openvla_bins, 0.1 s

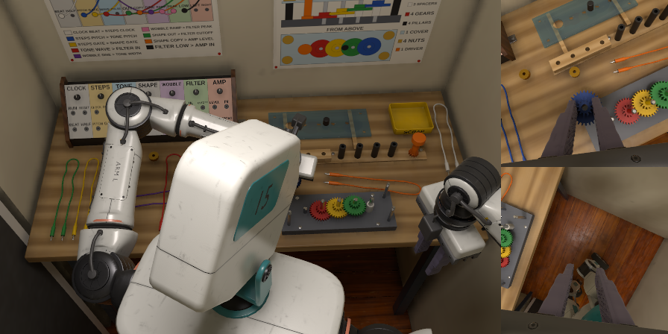R 333 171 977, 3 57 82, 29 78 -55, 36. L 95 20 1259, 13 20 97, 96 21 -17, 26. Base. Camera 1178, -3 -57 -82

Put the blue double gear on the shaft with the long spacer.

128 128 128 128 128 128 71 145 130 125 127 136 139 0 128 128 128
